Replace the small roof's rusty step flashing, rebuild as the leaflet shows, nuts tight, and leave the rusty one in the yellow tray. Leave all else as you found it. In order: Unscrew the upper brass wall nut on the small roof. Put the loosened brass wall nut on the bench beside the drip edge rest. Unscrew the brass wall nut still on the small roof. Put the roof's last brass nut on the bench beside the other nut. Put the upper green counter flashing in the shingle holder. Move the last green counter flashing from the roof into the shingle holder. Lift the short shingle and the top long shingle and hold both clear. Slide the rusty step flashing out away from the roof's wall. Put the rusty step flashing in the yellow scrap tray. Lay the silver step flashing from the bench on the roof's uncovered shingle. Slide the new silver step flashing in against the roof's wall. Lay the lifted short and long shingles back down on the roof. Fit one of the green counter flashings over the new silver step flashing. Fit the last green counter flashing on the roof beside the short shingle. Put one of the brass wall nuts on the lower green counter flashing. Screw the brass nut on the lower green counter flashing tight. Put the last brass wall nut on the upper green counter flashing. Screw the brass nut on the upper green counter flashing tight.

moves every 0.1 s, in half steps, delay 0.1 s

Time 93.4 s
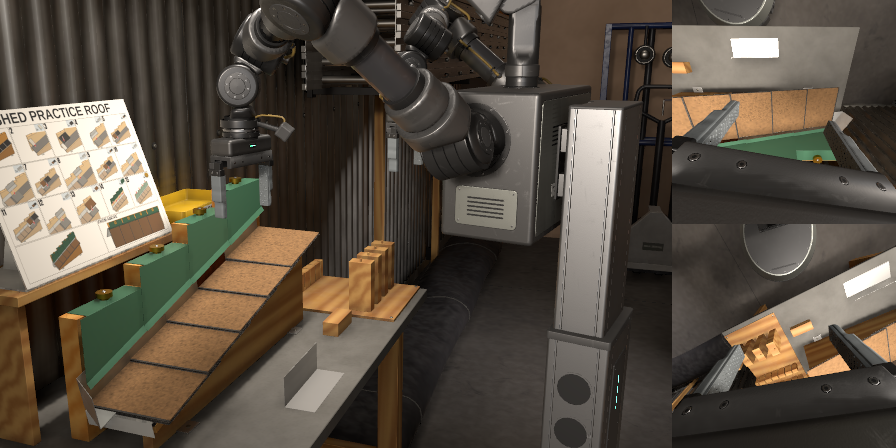C514 R540569639500600500445500416110e562485696 L459574553500600500445500416110e490486501

hold
R500496500 L500496500
R500486500e500486500 L500486500e500486500
R502472500e500472500 L502472500e500472500
R502462500e500462500 L502460500e500462500
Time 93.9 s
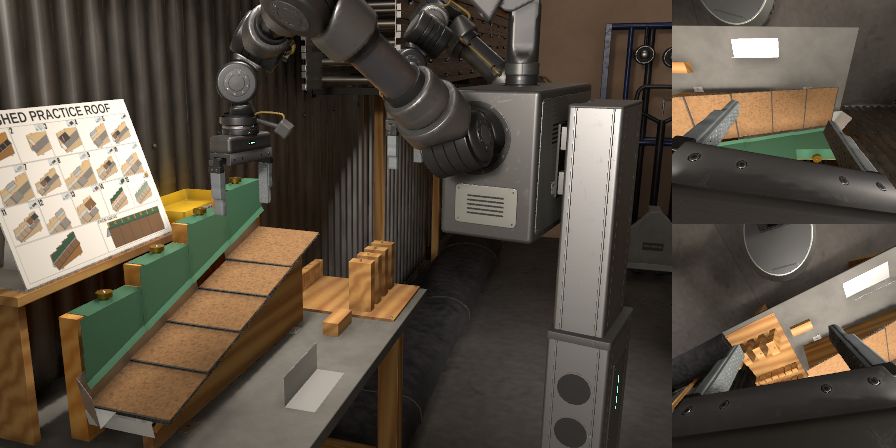C514 R540567639500600500445500416110e562484696 L459572553500600500445500416110e490485501

R502452500e504456501 L502452500e504456501
R500448500e506454501 L500448500e504454501
R500454500e502456500 L500454500e502458500
R500460500e500460500 L500460500e500460500
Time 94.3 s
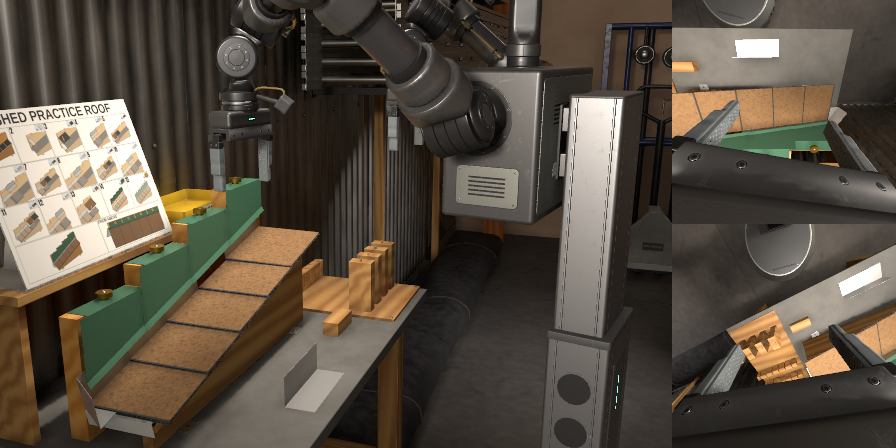C514 R540556639500600500445500416110e563474696 L459561552500600500445500416110e491475501

R500462500e500462500 L500462500e500462500
R500464500e498462500 L500464500e498462500
R500460500e500460500 L500460502e498460500
R500460500e500460500 L500460500e500460502
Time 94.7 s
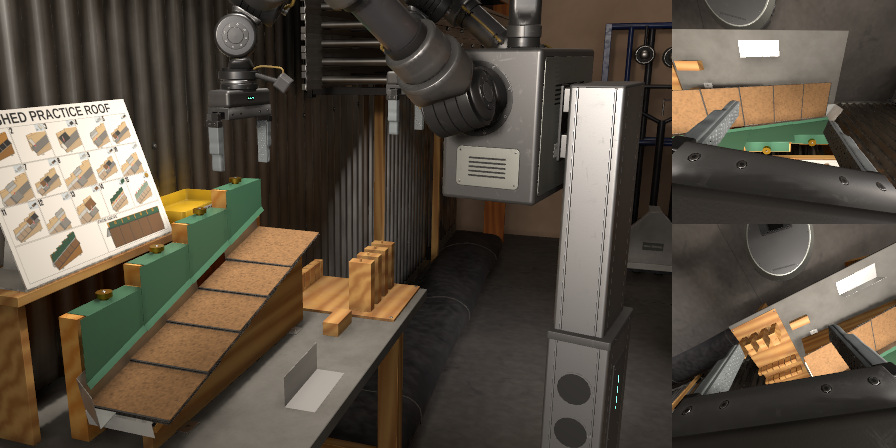C514 R540548639500600500445500416110e563466696 L459553552500600500445500416110e491467501

R500462500e500462500 L500460500e500460500
R502462500e500462500 L502462500e500462500
R502462500e498462500 L502464500e498462500
R500462500e498460500 L500462500e498460500
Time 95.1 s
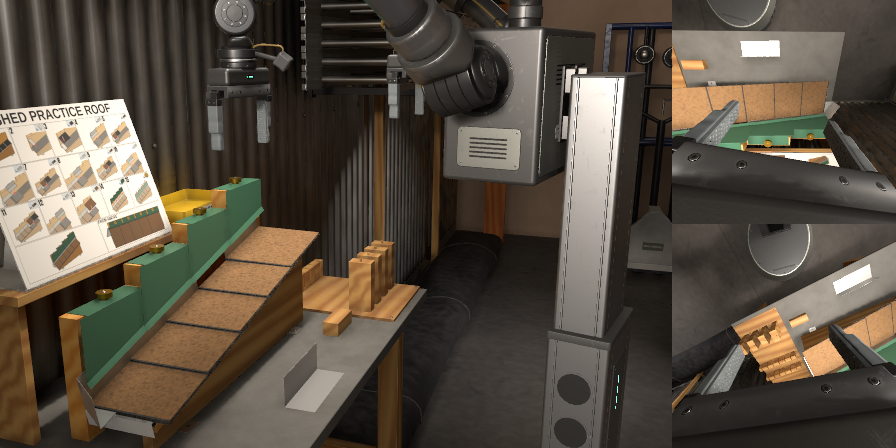C514 R540539639500600500445500416110e563457696 L459544553500600500445500416110e491458501

R500466500e496462501 L500466500e496462499
R500476500e494470501 L500476500e494470499
L500490500
R500498502
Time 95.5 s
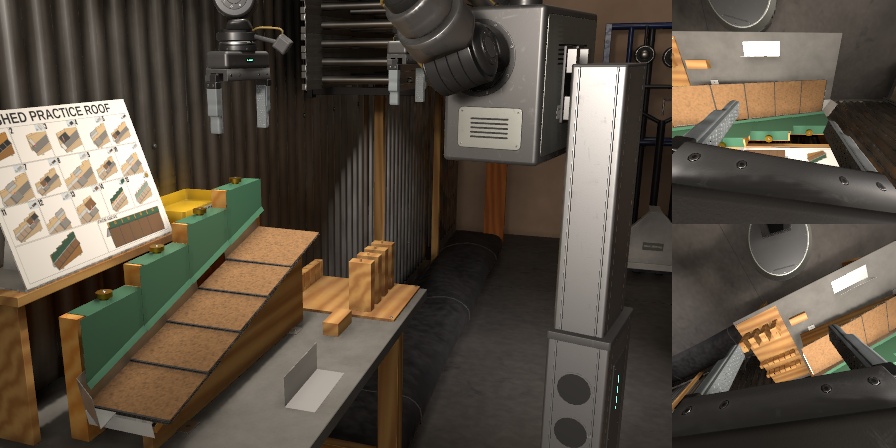C514 R540533639500600500445500416110e562449696 L459538553500600500445500416110e490450501

hold
hold
hold
hold
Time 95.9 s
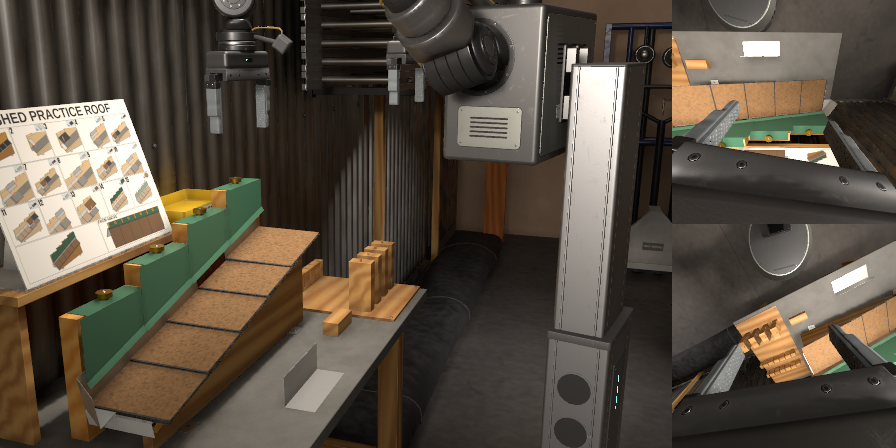C514 R540533639500600500445500416110e562449696 L459538553500600500445500416110e490450501

B500500503
B500500509
B500500517
B500500525
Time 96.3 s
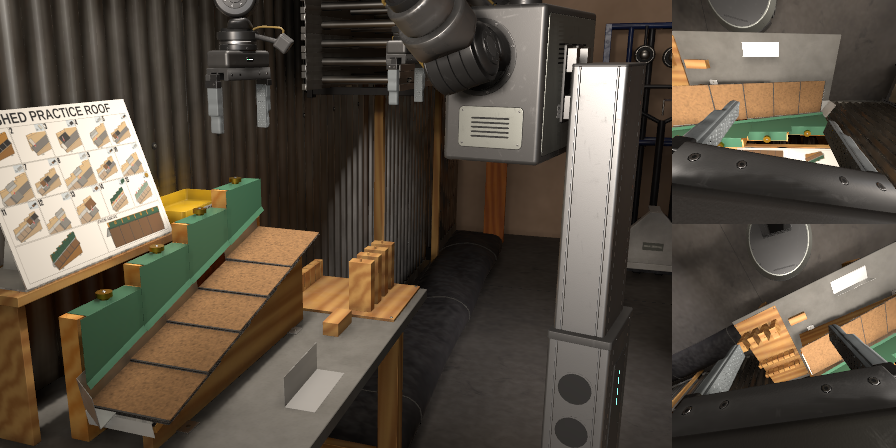C514 R539533638500600500447500415110e561449696 L460538550500600500447500415110e491450500

B500500531
R501498496 B500500538
L503498496 B500500544
R500500498 B500500550
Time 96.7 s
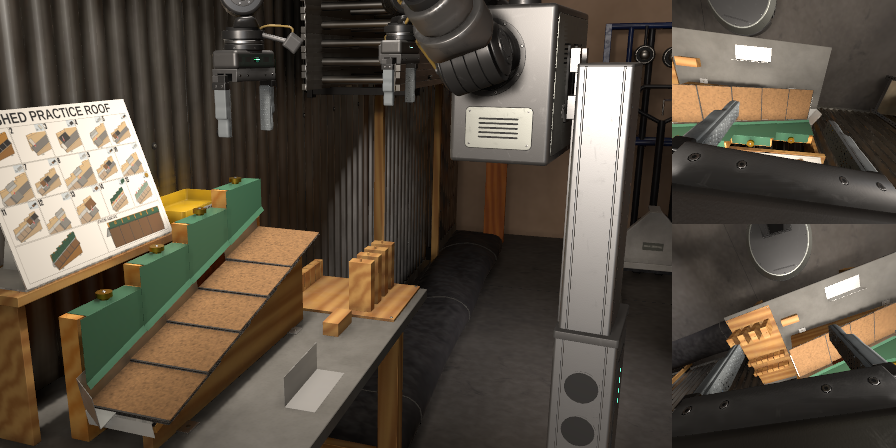C514 R534533631500600500455500410110e552449691 L465538536500600500455500410110e500450490

B500500555
L500500498 B500500560
B500500565
B500500569
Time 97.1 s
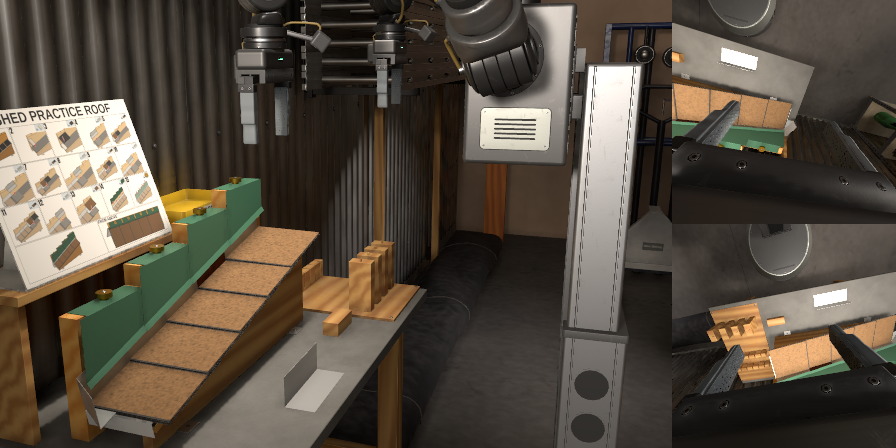C514 R528533619500600500472500404110e535449681 L476538512500600500472500404110e518450474

B500500574
B500500576
B500500578
B500500581
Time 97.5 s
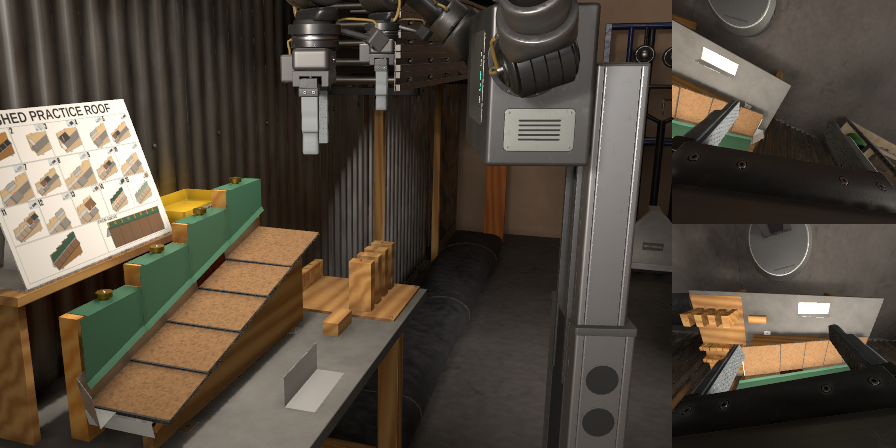C514 R523533601500600500494500400110e516449665 L497538486500600500494500400110e545450458

B500500582
B500500583
B500500582
B500500583
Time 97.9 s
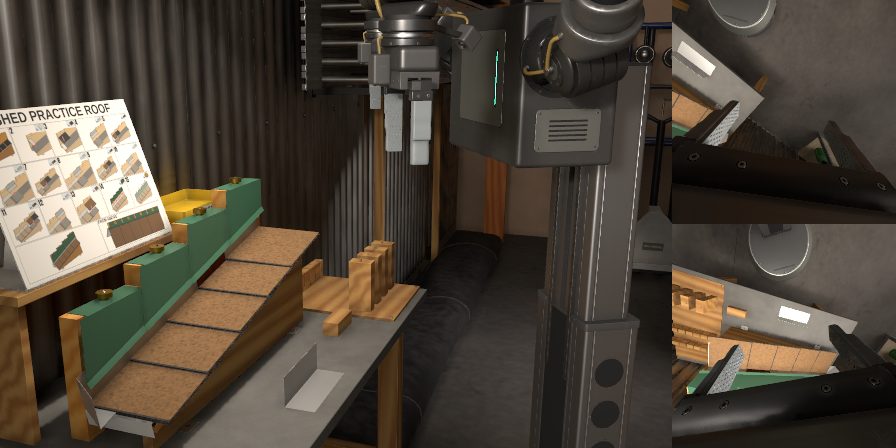C514 R523533581500600500519500402110e500449641 L526538463500600500519500402110e580450448

B500500582
B500500581
B500500577
B500500573
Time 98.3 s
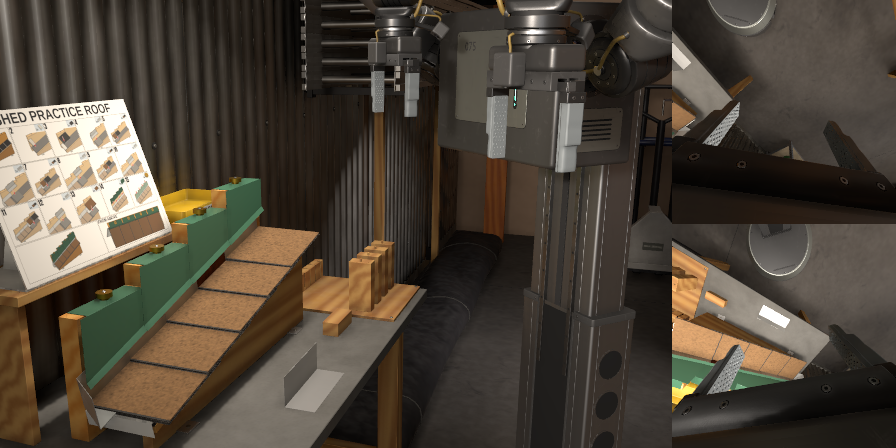C514 R527533562500600500543500410110e490449614 L559538448500600500543500410110e616450447

B500500571
B500500566
B500500562
B500500557
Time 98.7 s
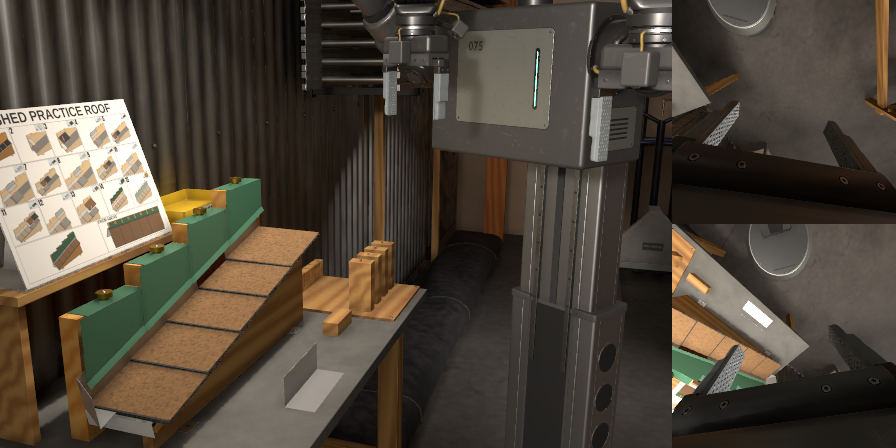C514 R534533547500600500561500421110e487449589 L590538442500600500561500421110e646450454

B500500551
B500500544
B500500539
B500500533
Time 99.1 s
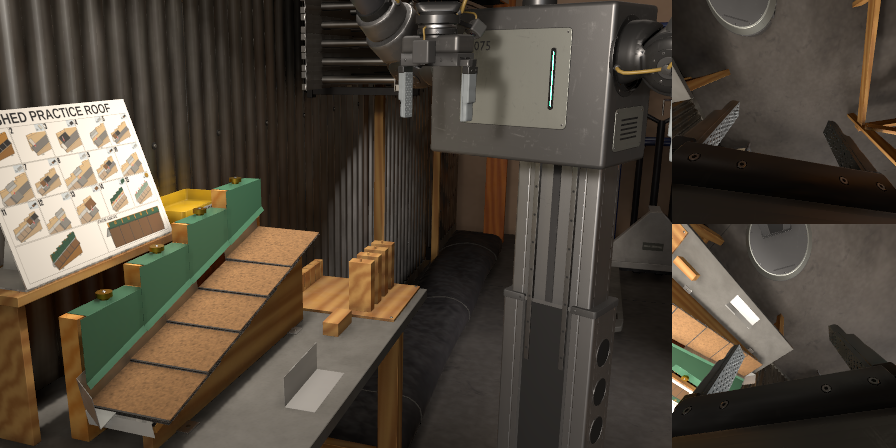C514 R542533537500600500572500431110e489449571 L612538442500600500572500431110e667450463

L496500501 B500500526
B500500518
R498500502 B500500512
B501500505
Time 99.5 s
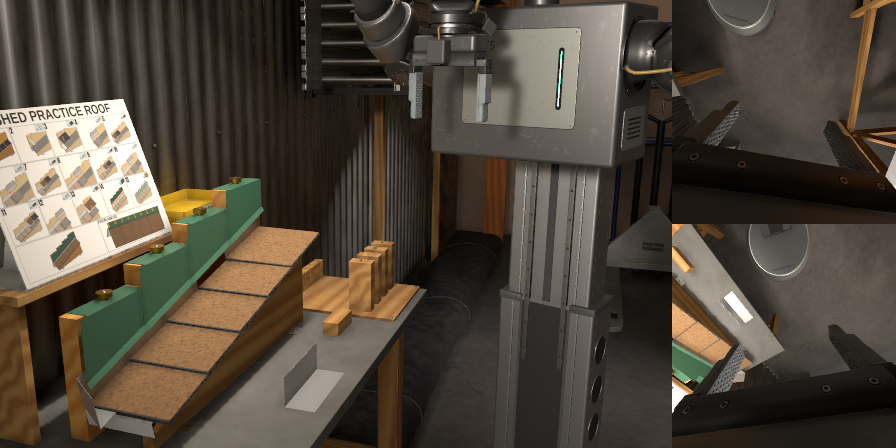C514 R546533533500600500577500437110e491449562 L623538443500600500577500437110e677450468

L498498502 B508500500
B521500499
B535500499
B547500499
